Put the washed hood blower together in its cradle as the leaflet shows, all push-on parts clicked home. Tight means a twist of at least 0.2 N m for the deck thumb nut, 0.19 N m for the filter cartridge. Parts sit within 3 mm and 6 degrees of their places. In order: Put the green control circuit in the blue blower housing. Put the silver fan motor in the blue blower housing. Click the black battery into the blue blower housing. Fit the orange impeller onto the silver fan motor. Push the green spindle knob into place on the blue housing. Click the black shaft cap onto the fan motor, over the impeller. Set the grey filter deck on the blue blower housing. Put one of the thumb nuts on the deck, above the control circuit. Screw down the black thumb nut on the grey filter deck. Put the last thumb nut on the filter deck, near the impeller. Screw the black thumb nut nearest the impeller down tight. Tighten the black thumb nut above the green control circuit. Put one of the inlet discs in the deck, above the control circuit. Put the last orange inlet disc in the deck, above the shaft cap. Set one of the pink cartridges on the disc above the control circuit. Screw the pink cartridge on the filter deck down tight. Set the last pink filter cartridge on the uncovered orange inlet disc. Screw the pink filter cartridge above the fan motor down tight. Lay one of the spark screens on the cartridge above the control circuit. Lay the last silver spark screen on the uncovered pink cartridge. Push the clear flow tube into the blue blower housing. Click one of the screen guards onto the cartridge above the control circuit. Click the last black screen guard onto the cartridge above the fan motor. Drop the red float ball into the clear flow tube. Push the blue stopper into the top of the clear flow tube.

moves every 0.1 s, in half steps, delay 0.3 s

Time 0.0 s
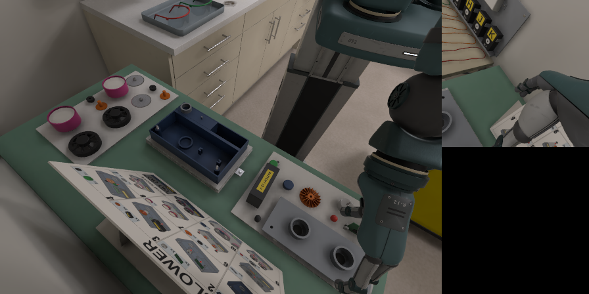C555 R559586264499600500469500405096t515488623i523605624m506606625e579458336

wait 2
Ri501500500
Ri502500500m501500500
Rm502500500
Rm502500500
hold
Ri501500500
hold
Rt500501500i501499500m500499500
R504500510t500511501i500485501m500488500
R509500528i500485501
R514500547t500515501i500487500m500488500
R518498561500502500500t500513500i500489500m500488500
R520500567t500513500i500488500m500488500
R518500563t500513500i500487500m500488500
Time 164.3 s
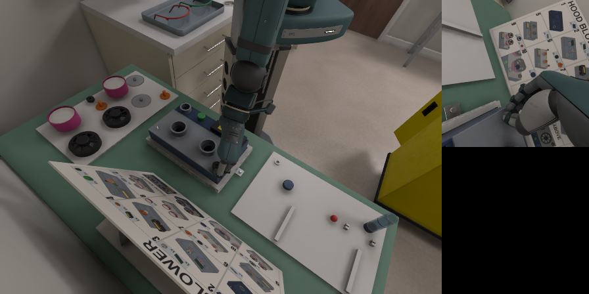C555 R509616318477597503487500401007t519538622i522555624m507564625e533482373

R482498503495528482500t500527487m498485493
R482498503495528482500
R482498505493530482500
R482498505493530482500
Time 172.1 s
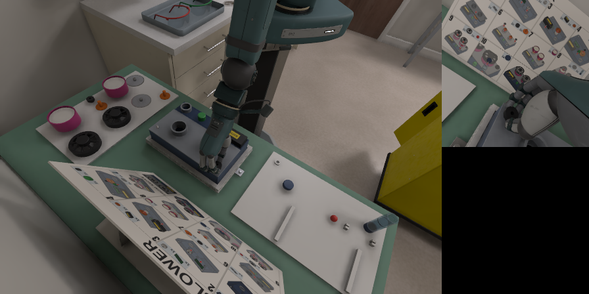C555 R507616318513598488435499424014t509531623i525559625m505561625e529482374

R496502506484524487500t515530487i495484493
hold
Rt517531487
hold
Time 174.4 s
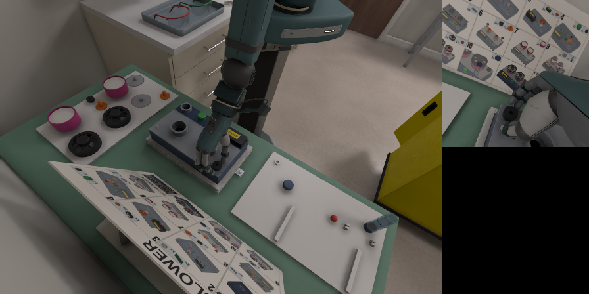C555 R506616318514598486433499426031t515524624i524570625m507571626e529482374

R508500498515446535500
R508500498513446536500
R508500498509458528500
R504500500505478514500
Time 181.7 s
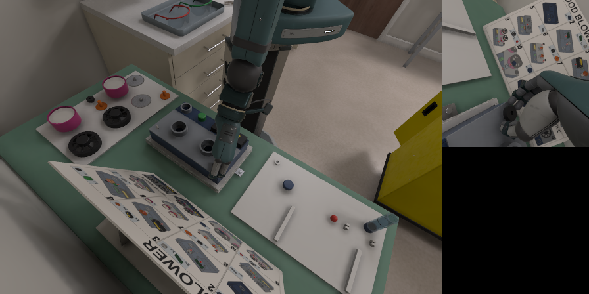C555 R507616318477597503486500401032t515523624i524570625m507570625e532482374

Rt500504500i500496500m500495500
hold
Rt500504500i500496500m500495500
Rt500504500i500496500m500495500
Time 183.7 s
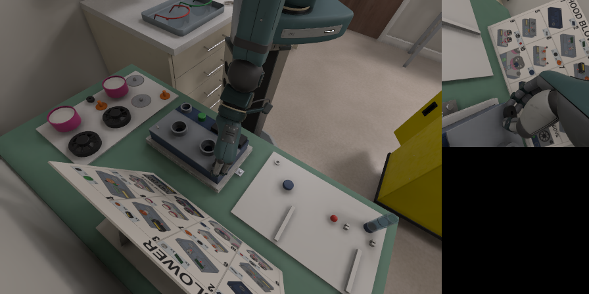C555 R507616318477597503487500401016t514531624i524562625m507562625e532482374

R496500502495526482500
R496500502493528482500
R494500502493528482500
R494500504493528484500t507533485i496488495m498482492
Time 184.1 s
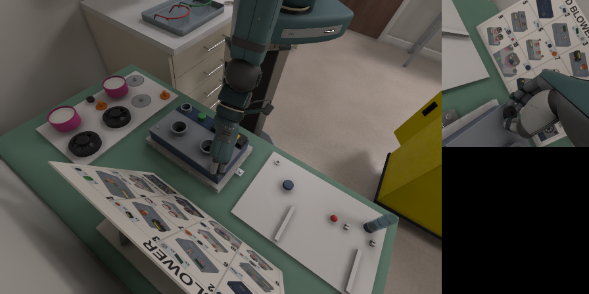C555 R507616318488599504472500404016t513530624i525561625m507562625e532482374

R494500504491528484500
R494500504491528484500
R494500506489528484500t510532485
R492500506489528486500
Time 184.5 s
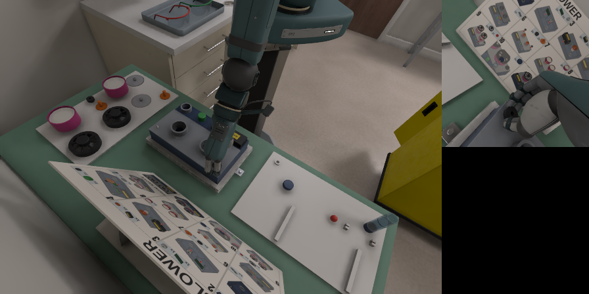C555 R507616318501600499453500412016t512531624i525560624m508563625e531482374

R492502508487528485500
R494502508487528485500t512532486m497480491
R494502508485528483500
R494502508483528483500
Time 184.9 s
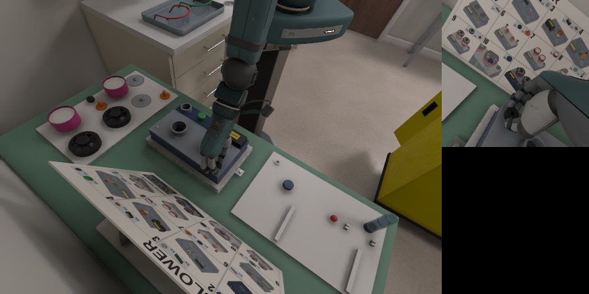C555 R507616318513598488435499424016t510531623i523560625m508564625e529482374

R494502508486524487500t514531486i497486494
R494502506492514494500
hold
Rt514531486i497483494m500484493
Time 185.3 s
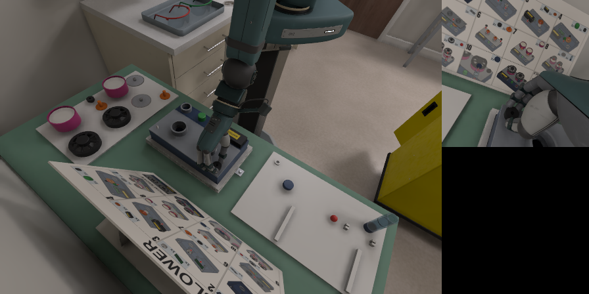C555 R507616318520594473421499438015t509532623i524561625m505563625e528483374

hold
hold
Rt508518494i498490497m500491497
Rt500502500i499499500m500499500
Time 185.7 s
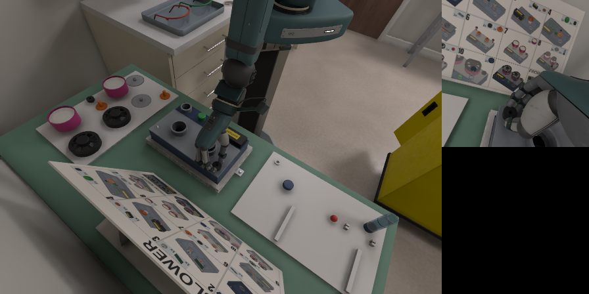C555 R506616319520593471419499441015t512532623i524562625m506561625e528484374

Rt499498500i500502500m499502500
Rt500496500i500504500m499504500
Rt502493500i500507500m500507500
Rt504493500i499507499m501508500
R500500500500500500500t503496501i499503500m501509501
Rm501507501
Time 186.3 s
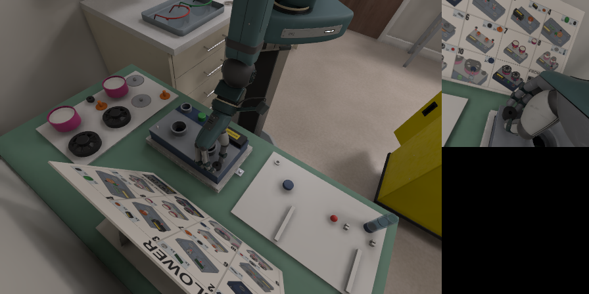C555 R506616319520593470419499441019t511529624i524564625m505563625e528483374

R500500500m501505501
Rt501501500
hold
Rm500500501
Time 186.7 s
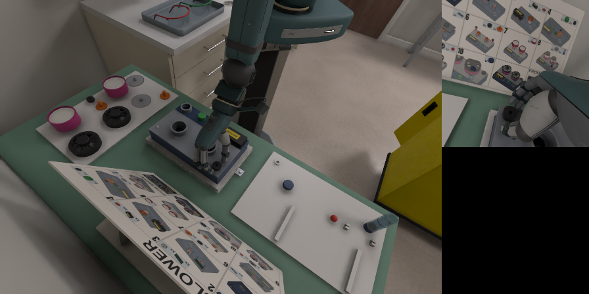C555 R506616319520593470419499441032t514523624i524570625m506571625e528483374

hold
Rm500499501
R502502500
R502494500t500497500i500503500m499502500
R502476500
R490460506502502500500
R467452523504506502500m500499500
R443462538504510504500
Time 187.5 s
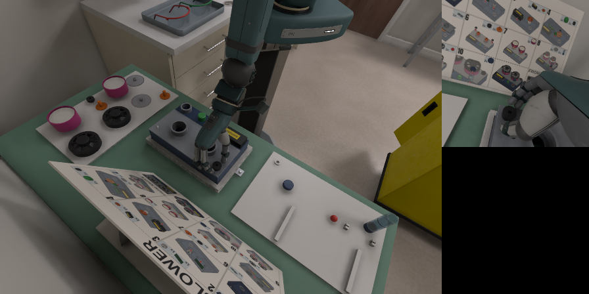C555 R506615319520593471419499441034t515523624i523571626m507573626e528482376

R422480549506512506500
R410494557508514506500
R406500561508514506500
R406500563508514506500
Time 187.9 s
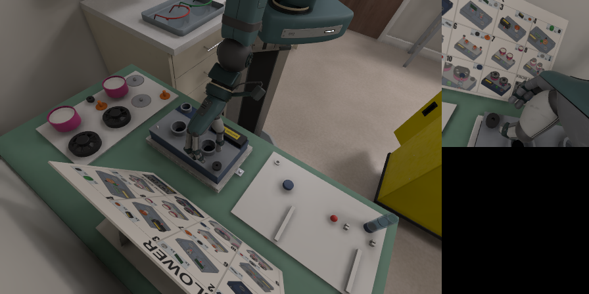C555 R499607323518594471417499445036t515521624i524572626m506573626e528476382

R406500563508514506500
R404500562508514504500
R404500562508514504500
R404500564508512504500
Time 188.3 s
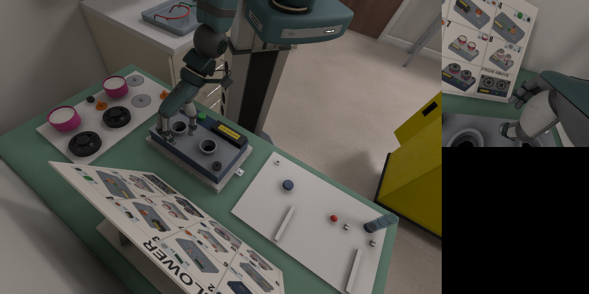C555 R480606335511596475412498453036t515521624i524572626m506573626e520475389

R404500564510512504500
R404498564510510504500
R406498565508510504500
R406500563508510504500
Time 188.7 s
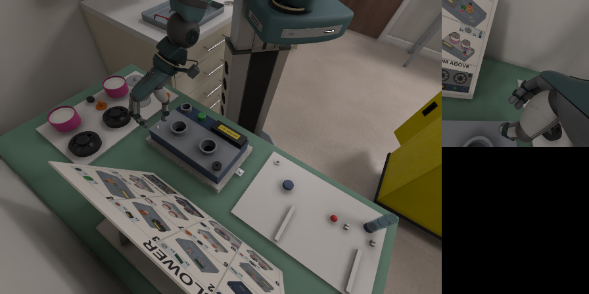C555 R457606350505598480407498463036t515521624i524572626m506573626e510477398

R406500563510508504500
R404500564510508502500
R406500565508508502500
R406498565508506502500
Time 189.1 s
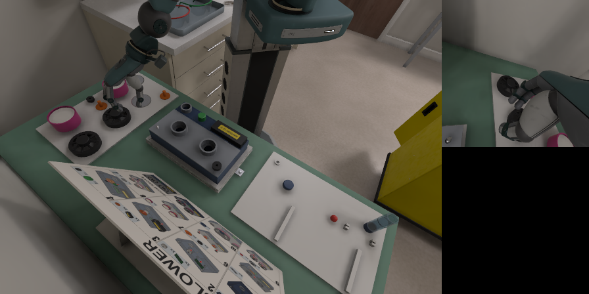C555 R439606361502599486405498469036t515521624i524572626m506573626e504480403

R406498563510504502500
R406502563510504502500
R408506563508504502500
R418520555508504502500
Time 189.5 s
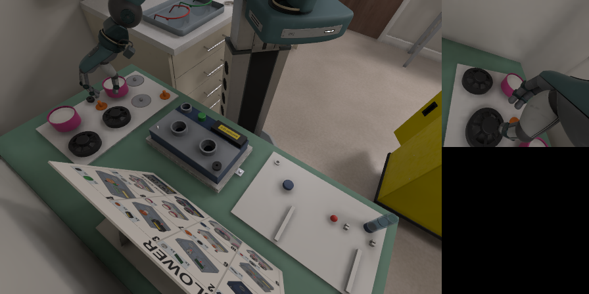C555 R416606376500600493403499475036t515521624i524572626m506573626e494487410

R438540542
R463552527504500502500
R483548513
R496532506
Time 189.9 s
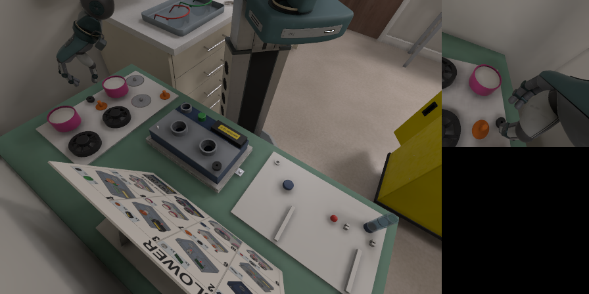C555 R399608387500600499403500477036t515521624i524572626m506573626e488494414

R500514502
R500504500
hold
hold
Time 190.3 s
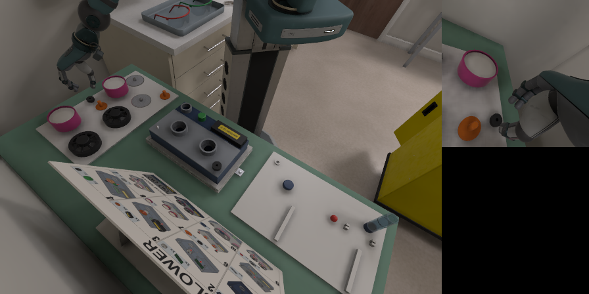C555 R394618391499600500403500477036t515521624i524572626m506573626e483504415

R498512500500502498500
R496526500
R496538500
R498540498
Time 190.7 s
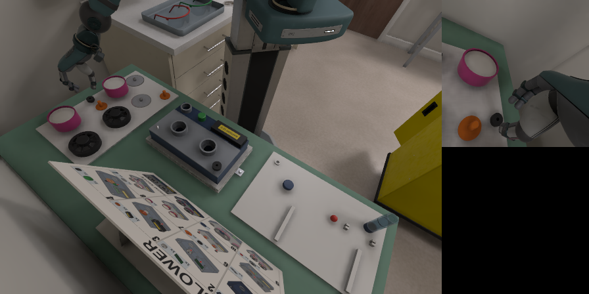C555 R394618391499600500403499477036t515521624i524572626m506573626e483504415

R500536500
R502528500
R500522500
R500516500
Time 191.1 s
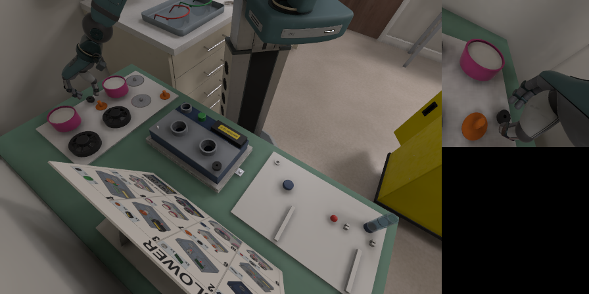C555 R393627391500600500403500478036t515521624i524572626m506573626e480511415

R500508500
hold
hold
hold
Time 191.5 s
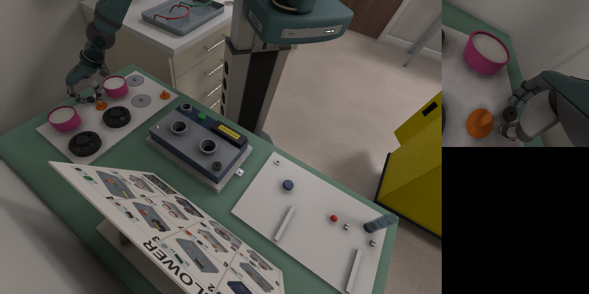C555 R393631391500600500403500478036t515521624i524572626m506573626e480514414

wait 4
Rt500505500i500495500m500494500
hold
Ri500495500m500494500
Rt500504500i500494500m500494499
Rt500504500i500495500m500494500
Ri500494500m500494500
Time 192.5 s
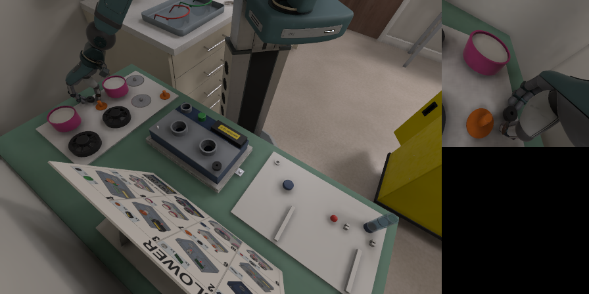C555 R393631391500600500403500478028t515525624i524568626m506568626e480514415

Rt500501500i500494500m500495500
Rt500502499i500498499m500499499
Rt501508498i500497499m500498498
Rt502514496i499496498m500496497
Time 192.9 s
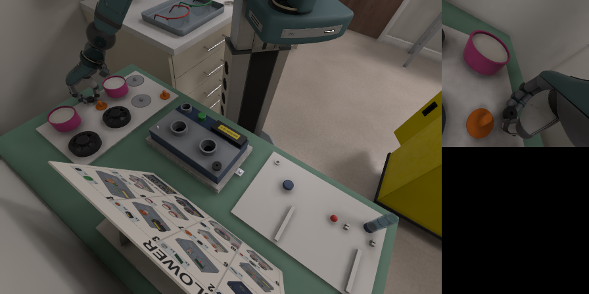C555 R393631391500600500403500478020t515528624i524564626m506562626e480514415

Rt501514496i499495498
Rt501513497i499493498m500494498
hold
hold
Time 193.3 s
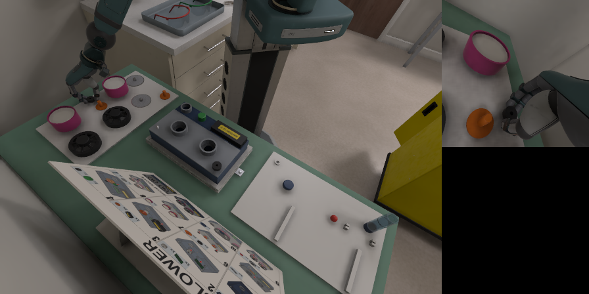C555 R393631391500600500403500478018t515529624i524563626m506561625e480514415

R500484500
R502464500
R508444496500500500500
R516432491
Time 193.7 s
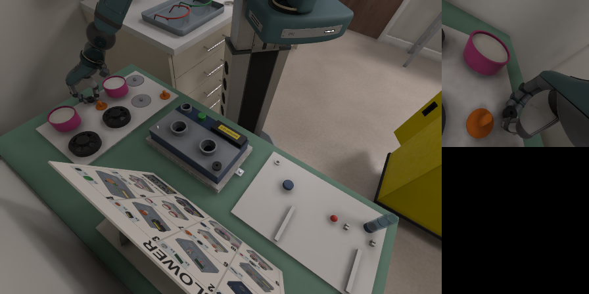C555 R393631391500600500403500478017t515529624i524562626m507561625e480513415

R535428479500496500500
R555434468500492500500
R574456459500490498500
R584478451500488498500
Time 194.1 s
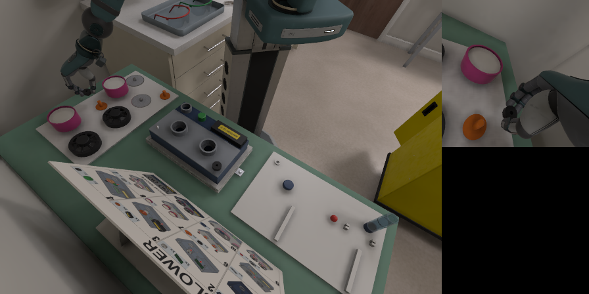C555 R395620390500600500403500477017t515529624i524562626m507561625e483505415

R586494447500486500500
R588500445500484500500
R590500445500484498500
R590500445500484498500
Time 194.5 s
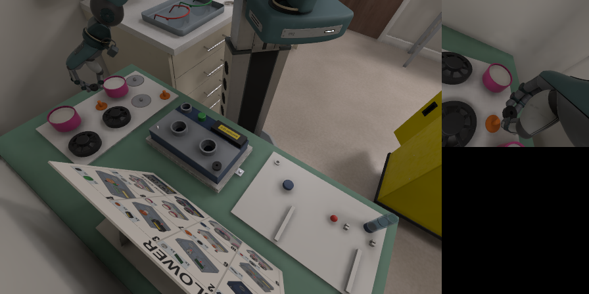C555 R412610380499600500405499469017t515529624i524562626m507561625e493489410

R590500445500482498500
R588500445500482500500
R588500445500482500500
R588502447500482498500
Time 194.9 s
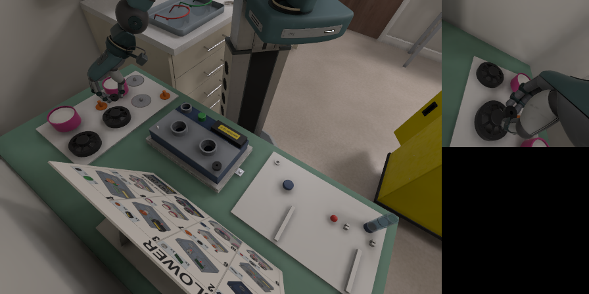C555 R431610369499600500409499458017t515529624i524562626m507561625e500483404

R582500451500482498500
R574500455500484498500
R561500462500486500500
R549502470500490500500
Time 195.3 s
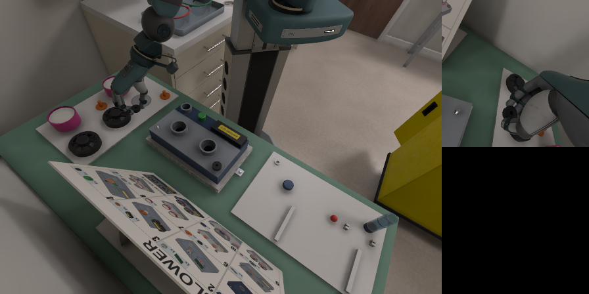C555 R447610360499600500415499447017t515529624i524562626m507561625e506479400

R531510479500494498500
R514518491
hold
R502504498
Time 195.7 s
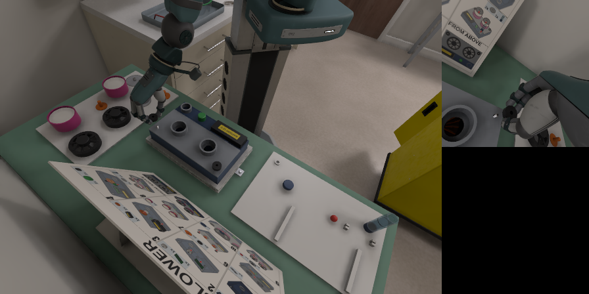C555 R461610352499600500421500438017t515529624i524562626m507561625e511478395

hold
hold
R498500500498500502500
R494500500496500504500t502513497m499495498
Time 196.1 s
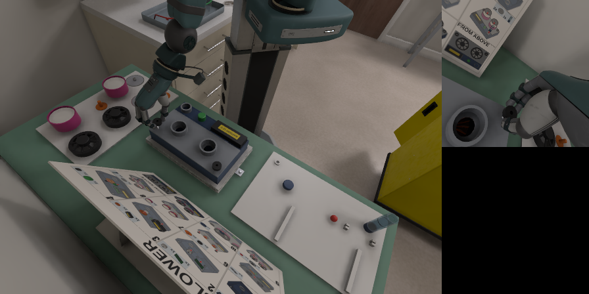C555 R462612351500600500422500438017t515529624i524562626m507561625e510479394

R492502502496502506500
hold
R498504502498500502500
R500504500
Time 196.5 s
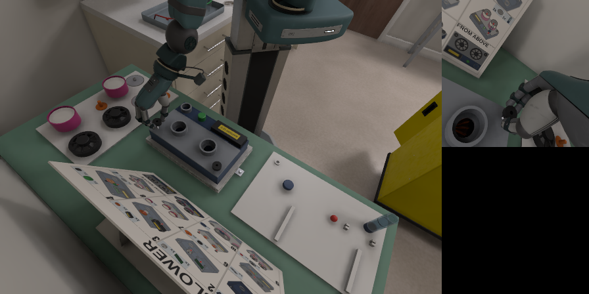C555 R462612351498600499421498438017t515529624i524562626m506561625e510479394

R500504500
R500506500
R500508500
R500508500
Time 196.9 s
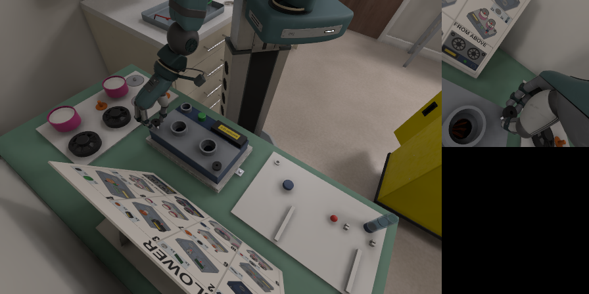C555 R461613351496600497421495439017t515530624i524563626m506561625e509480393

R500508500
R500510500
hold
hold
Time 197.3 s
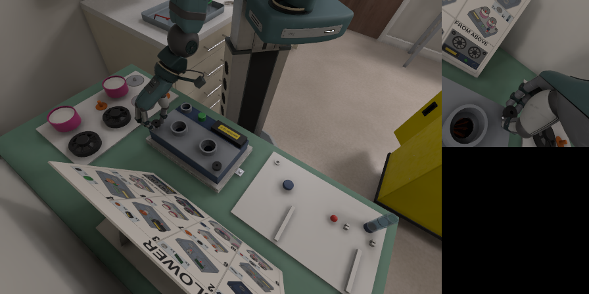C555 R461614351496600497421495438017t516529624i524562626m506561625e508481393

hold
hold
hold
Rt501508498i499495498m500497499
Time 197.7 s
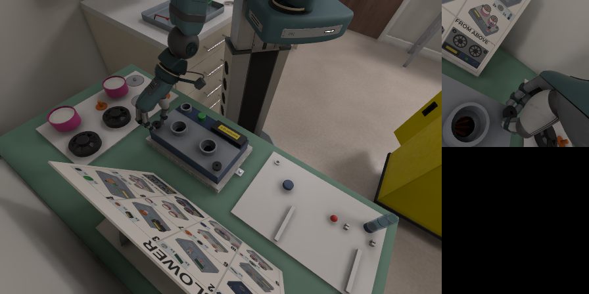C555 R461615351496600497421496439017t515529624i524562626m506561625e508482393

Rt500501500i500499500m500499500
Rt500498500i500502500m500502500
Rt500496500i500504500m500504500
Rt500493500i500509500m500509500
Rt500479500i500520500m500521500
Rt500483500m500519500
Rt500488500
hold
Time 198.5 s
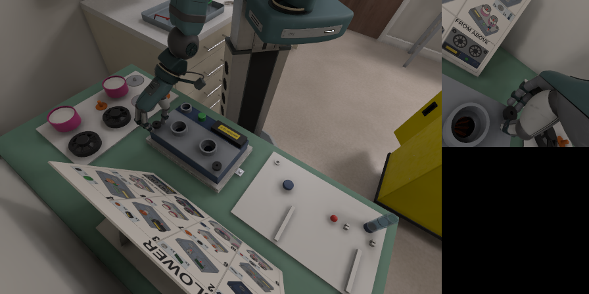C555 R461615351496600497421496438036t515521625i525572626m506571626e508482392

Ri499501500
hold
hold
hold
hold
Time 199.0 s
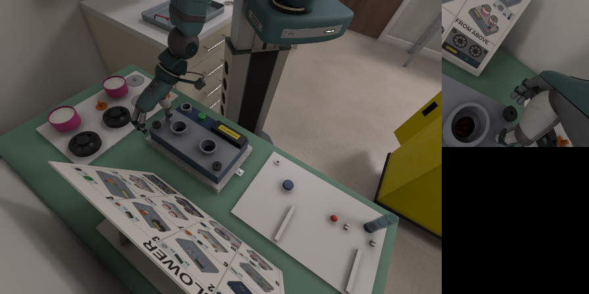C555 R461615351496600497421495438060t515509625i524584626m506584625e508482392

R481500485502500496500t500501500
R463500471506500492500
R475500467504498494500
R495498472502496498500
R497498476
R491500478498498502500t502507500
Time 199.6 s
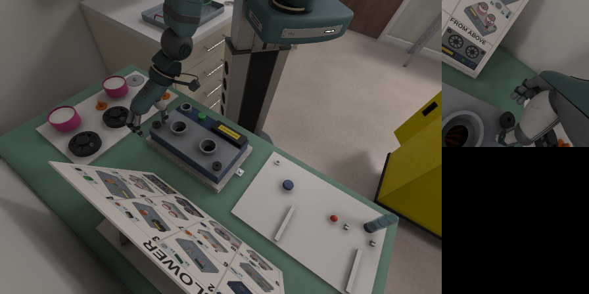C555 R457616348499600500421499438060t515509625i524584626m506584625e507483392

R481498481t502509500
R474498487t500512500
R474498499500502500500t497514500
R474500509500504500500t492513500
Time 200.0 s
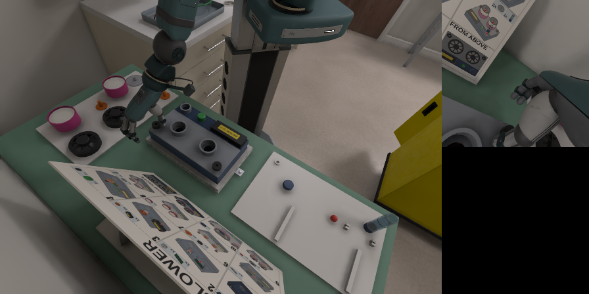C555 R456616343500600500423500437068t517501624i524584626m506584625e507485390

R479500519500504500500
R491500524500504500500t487503500
R503502524t490497499
R511500520500502502500t494495500
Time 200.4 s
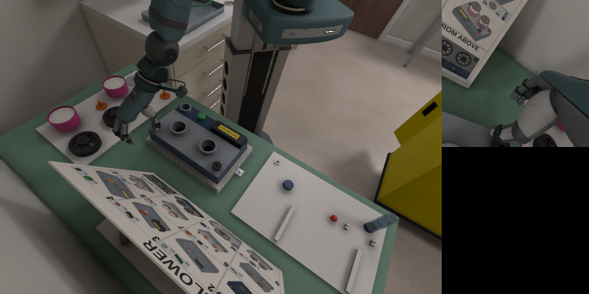C555 R451615343500600500421500439055t525514624i524584626m506584625e506486390

R517500515500500500500t497493500
R522500509500498500500t500493500
R524500499500496500500t502494500
R522500491500496500500t505494500
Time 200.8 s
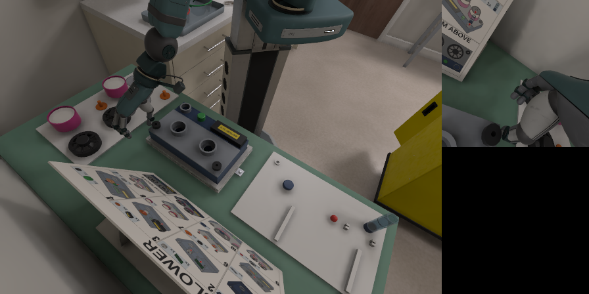C555 R451616348500600500420500441052t510517624i524584626m506584625e505485392

R517500483500496500500t507496501
R511500476500496500500t509498501
R501500474500496500500t510501501
R491500476t508505501
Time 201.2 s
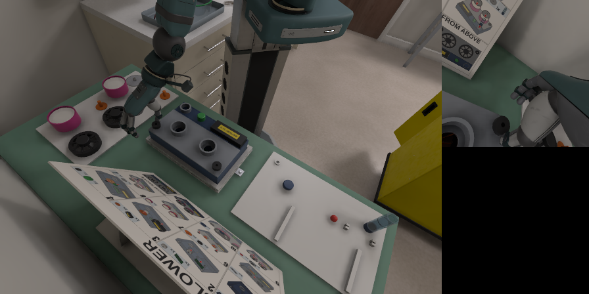C555 R456616348500600500421500439060t507509623i524584626m506584625e507484392

R481500483t506507501
R474500489t502509500
R474500499500504500500t499510500
R474500509500506500500t495510500
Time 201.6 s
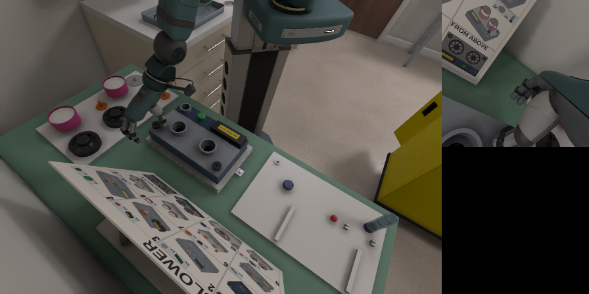C555 R456616343500600500423500436067t518502624i524584626m506584625e507485390

R479500517t492508500
R487500524500504502500t490505500
R501502526t488498500
R511502522500502500500t488495500
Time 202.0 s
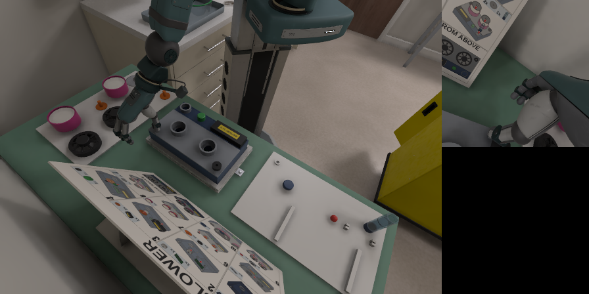C555 R451616343500600500421500439056t528513624i524584626m506584625e505486391

R519504517t489492500
R526502509500498500500t493490500
R528502499500496500500t499489500
R522500489500494500500t502492500
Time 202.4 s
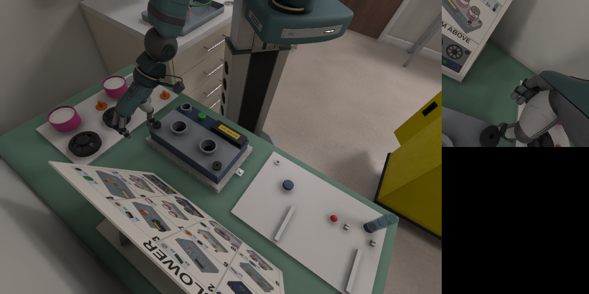C555 R450615348500600500419500441050t515519624i524584626m506584625e505485392

R517500483500494500500t506494501
R509500478500496500500t507497501
R499500476500496500500t508501501
R491500476t509504501
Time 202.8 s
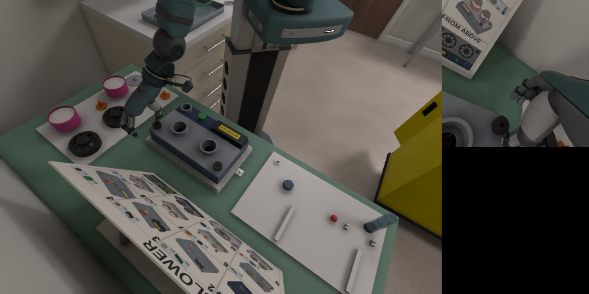C555 R456616347500600500421500438063t507506623i524584626m506584625e507484391

R483500481t508508501
R474500487498502500500t505511501
R472500499498504500500t500514501
R472500509500504500500t497514500
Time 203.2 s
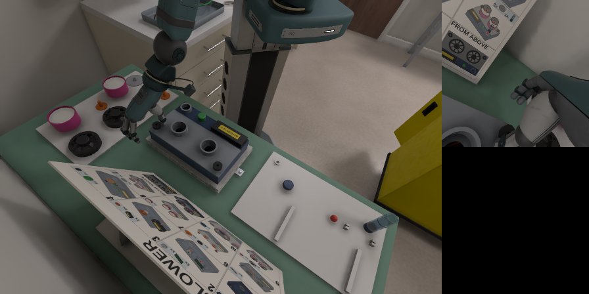C555 R456616343500600501423501436070t516499624i524584626m506584625e507485389

R479500519500504500500t493512500
R485500523500504502500t487511500
R497502526500502502500t484503500
R509502522500502500500t487497500
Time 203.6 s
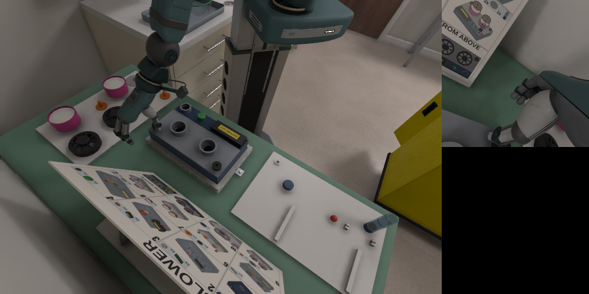C555 R452616343501600500421501439060t530509624i524584626m506584625e505486391

R521502515500500500500t491493500
R524500507500498500500t495492500
R526500499500496500500t499490500
R524500491500494500500t502490500
